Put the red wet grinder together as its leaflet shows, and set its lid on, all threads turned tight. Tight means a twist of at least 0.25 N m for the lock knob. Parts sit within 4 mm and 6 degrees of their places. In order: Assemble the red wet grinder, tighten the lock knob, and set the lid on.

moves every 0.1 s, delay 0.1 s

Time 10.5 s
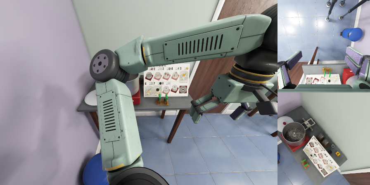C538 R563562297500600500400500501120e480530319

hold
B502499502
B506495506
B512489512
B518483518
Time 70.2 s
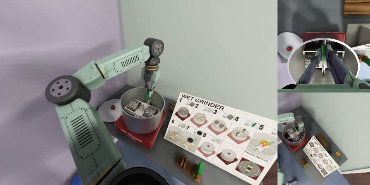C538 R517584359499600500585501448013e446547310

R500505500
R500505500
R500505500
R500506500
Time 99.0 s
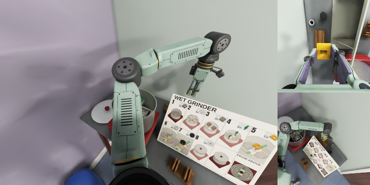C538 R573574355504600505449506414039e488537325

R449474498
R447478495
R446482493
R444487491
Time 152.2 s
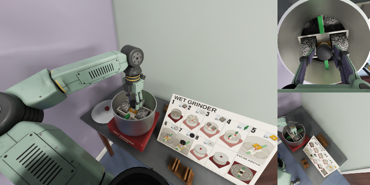C538 R495587340500600500584500445056e428541282

R500500500500435500500e500500500
R500500500500436500500e500498499
R500500500500437500500e500500500
R500500500500437500500e500501500
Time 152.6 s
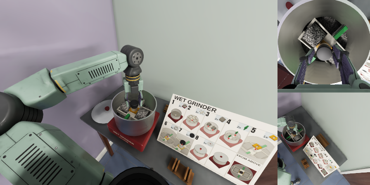C538 R495587340500600500591500542056e428541282

R500500500500436500500e501498499
R500500500500436500500e500499499
R500500500500441500460e500499500
R500501500500460500460
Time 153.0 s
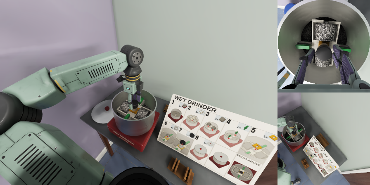C538 R495587340500600500534500594056e428540281

R500500500500485500460e500500500
R500500499500497500460
R501500500500500500490
R501500500500501500490
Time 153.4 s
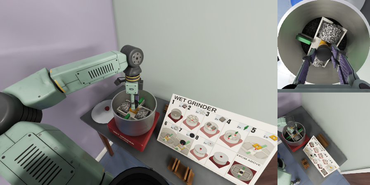C538 R495587340500600500511500599045e428540281

R501500500500501500490
hold
hold
hold
R501500500500524500500
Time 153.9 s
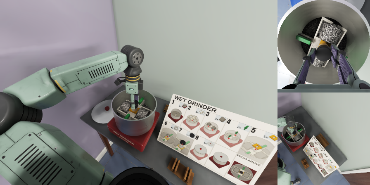C538 R495587340500600500511500599044e428540281

R501500500500547500500
R501500500500560500500
R500500499500562500500e497519510
R500500499500561500500e498512506
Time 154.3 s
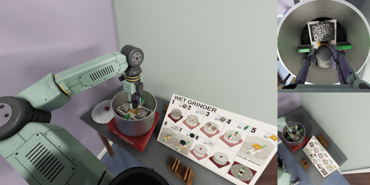C538 R495587341500600500567500574044e427547285

R500500499500561500500e499505502
R500500499499561500500e500498499
R499500498499561500500e500501500
R499500498499562500500e500499499
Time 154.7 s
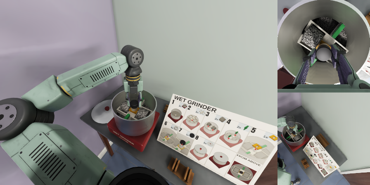C538 R495587341500600501600500500044e427549287

R499500498500562500500e499503500
R498500498500561501500e499502500
R498500499500561501500e500498499
R498500499500562501500e500500500
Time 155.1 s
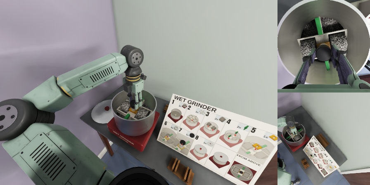C538 R496587341501600501565500424044e426550287

R497500499500560501500e501499500
R497500499500560501500e501496498
R497500500500562501500e500500500
R497500500501561501500e500499499
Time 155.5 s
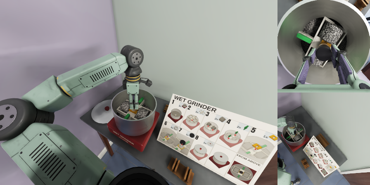C538 R496587340501600500475500403044e426550287

R497500501501557501500e500498498
R497500501501544501500e500493495
R497500501501529501500
R497500501501520501500
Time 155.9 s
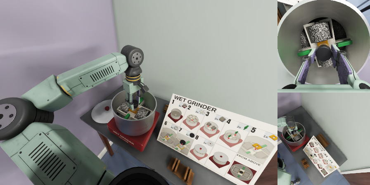C538 R496587340500600499425500433044e427549287

R497500502501518500500
R497500502501518500500e499504501
R498500502501518500500e500496497
R498500502501517500500e500491494
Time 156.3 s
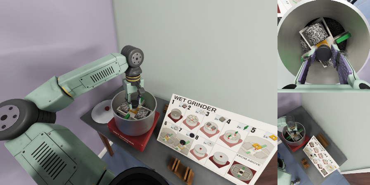C538 R496587340500600499411500455044e426551288

R498500502501517500500
R498500502501518500500
R498500502501518500500e499506502
R498499502501518500500e500498498
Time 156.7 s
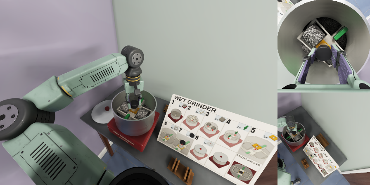C538 R496587340500600499402500480044e426551287

R498499502501517500500e500492494
R498499502501513500500
R500500500500497500500e500502501
hold
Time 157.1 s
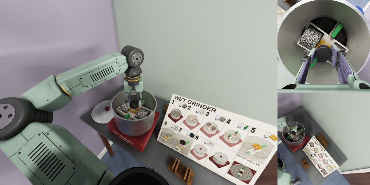C538 R495587340500600499400500496044e427549286

hold
hold
hold
R499499501500503500500
R499499502501506500500
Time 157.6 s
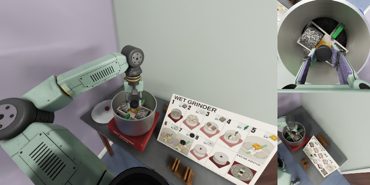C538 R496587340500600499400500490044e427550287

R499498502501508500500
R499498502501509500500
R499498502501509500500e499500499
R499498502501509500500e500495497
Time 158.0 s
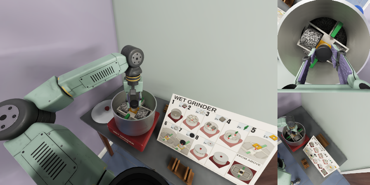C538 R495587340500600499400500499044e427551287

R499498502501507500500
hold
hold
R500500500500500500500
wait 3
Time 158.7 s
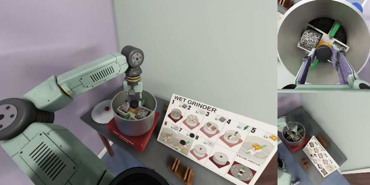C538 R496587340500600499400500505044e427550287

R500500500500500500517
hold
hold
hold
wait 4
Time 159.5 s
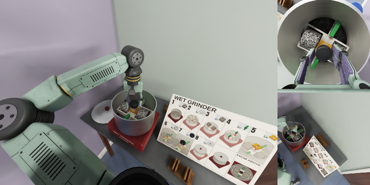C538 R496587340500600499400500505061e427550287

hold
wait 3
R500498500501501500500
R500498500501502500500
hold
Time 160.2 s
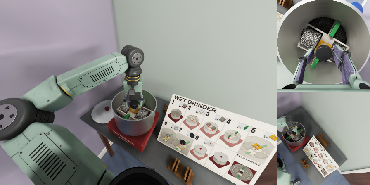C538 R496587340500600500400500506062e427550287

hold
R499490501
R498479502
R494472506500498500500
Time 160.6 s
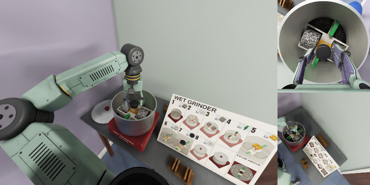C538 R495584340500600500400500506062e427549287

R487473510500496500494
R474477519500493500500
R462481527500492500500
R454489531500491500500
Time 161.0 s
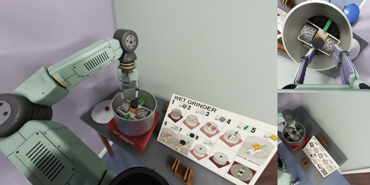C538 R488574346500600500400500499056e428545286

R453496531500491500500e498501498
R453505530500491500500e498503498
R454514529500491501500
R458526526501491501500e496506497
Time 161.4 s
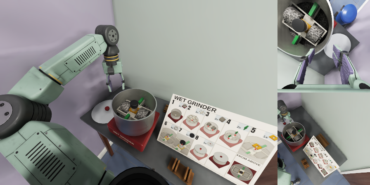C538 R466574360501600499401501485056e427547286

R462534523501491501500e495504495
R466542519501491501500e493510496
R471548516501491500500e492519499
R476552514501491500500
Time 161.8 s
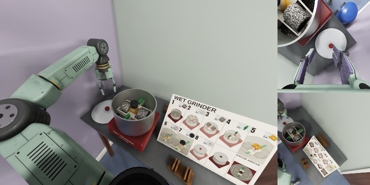C538 R453590368501600500404500473056e425551285

R478552512501491501500
R481550510500492501500
R482549509500492500500
R486544507501493500500
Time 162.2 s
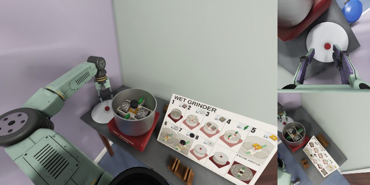C538 R444611372500600499408500462056e422561286

R488538506501493500500
R491530504500494501500
R492525504500496500500
R496516502
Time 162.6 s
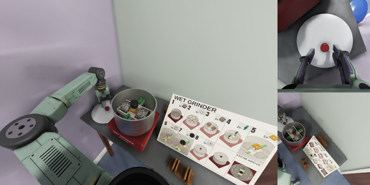C538 R440623374500600499411500455056e422567286

R498511501501499500500
R500505500
hold
hold
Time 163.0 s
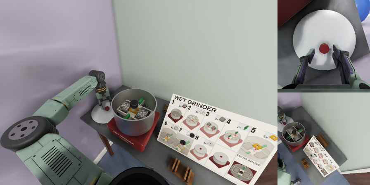C538 R440627374500600500411500454056e421569286

R500500500
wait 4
R500501500
R500502500
hold
hold
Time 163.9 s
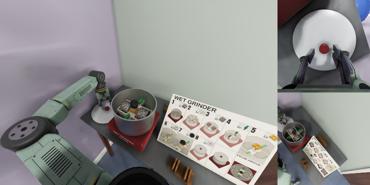C538 R440627375500600500411500454056e421570286

hold
R500501500
R500503500
R499505500
R499506500499500500500
R499506500
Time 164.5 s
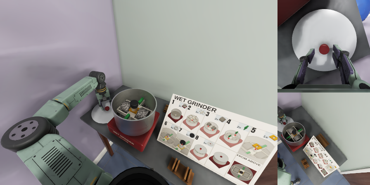C538 R439629374500600500411500454056e421570286

R500506500
R500505500
R500505500
R500506500
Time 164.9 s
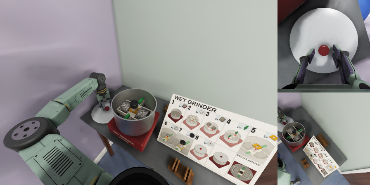C538 R439631374500600499411500454056e421571286

R500506500
R499506500
R499505500
R500506500500500500490
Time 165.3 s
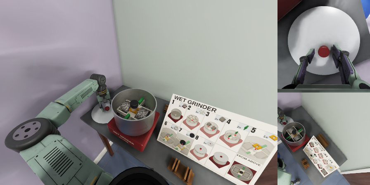C538 R439633375500600500411500454056e421573286

R500506500
hold
R500502500
hold
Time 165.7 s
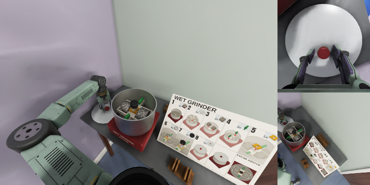C538 R439635374500600499411500454056e421573286

hold
hold
R500500500500500500460
R500500500500500500460
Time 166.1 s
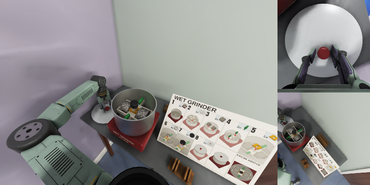C538 R439636374500600500411500454046e421574286

R500500500500500500460
R500500500500500500465
hold
hold
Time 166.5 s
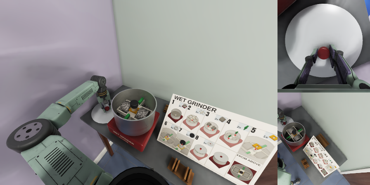C538 R439636374500600500411500454034e421574286

hold
hold
hold
hold
R500490500
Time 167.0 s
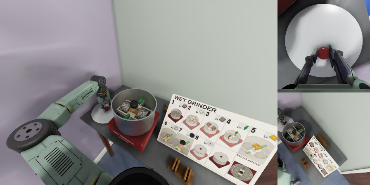C538 R439636375500600500411500454034e421574286

R500479500
R500465500
R500456500
R500449500
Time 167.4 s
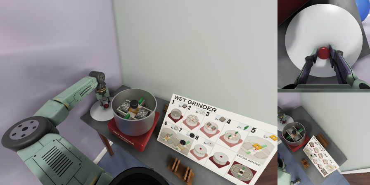C538 R439626374500600500411500454034e421570286

R500445500
R500444500
R501443500
R501443500
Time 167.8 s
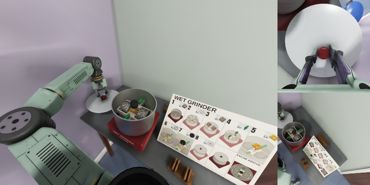C538 R439604374500600500411500454034e423559287

R502443499
R504446496
R509449493
R518461488
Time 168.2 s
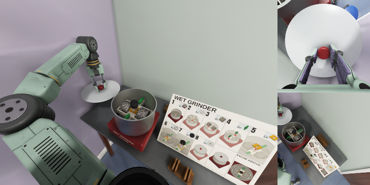C538 R441581373500600500411500454034e428548288

R528471482
R538480476499500500500
R543484474
R547488472
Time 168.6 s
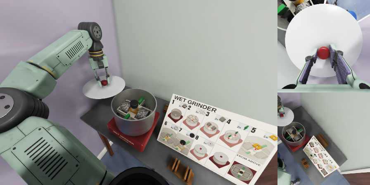C538 R456569364500600500411500454034e430540284

R547490472
R549492471
R548494472e505487494
R548497472e506487495
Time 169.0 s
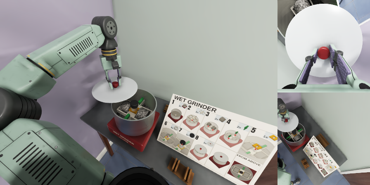C538 R472566354500600499411499454034e430537281

R545501474e506490498
R538506478499500499500e504494501
R532511481e500504507
R524514486e496514512
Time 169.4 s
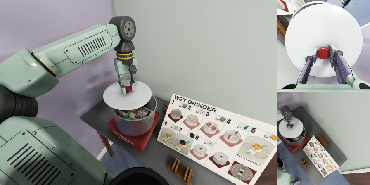C538 R489567344499600499411499454034e432532280

R517516491e496516511
R508513496
R504509498
R501505499
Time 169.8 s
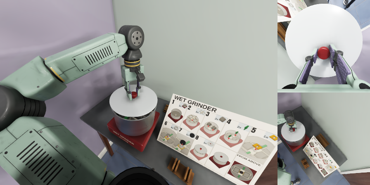C538 R495572340500600498411499454034e431537283

hold
hold
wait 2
R500501500
R500503500501500500500
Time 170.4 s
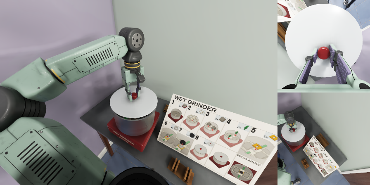C538 R496573340500600498411500454034e431537283

R499504500
R499504500501500500500
R500504500
R500505500
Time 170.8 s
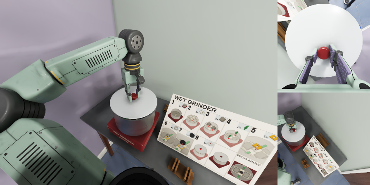C538 R495575340500600500411500454034e430538283

R500505500
R500505500
R500504500
R500504499
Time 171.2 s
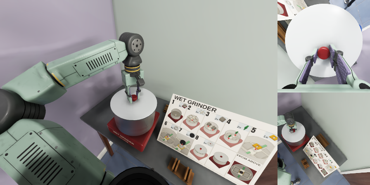C538 R495577340500600500411500454034e429539283

R500503499
hold
hold
R500501500500500500518
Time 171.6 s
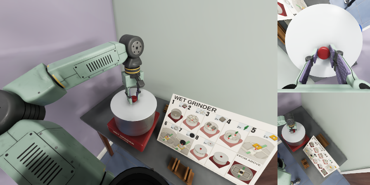C538 R495579340500600500411500454034e429540283

hold
hold
hold
hold
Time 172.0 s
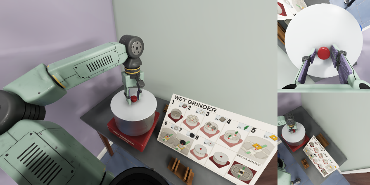C538 R495579340500600500411500454052e429540283

hold
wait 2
R500490500
R500481500
R501472499
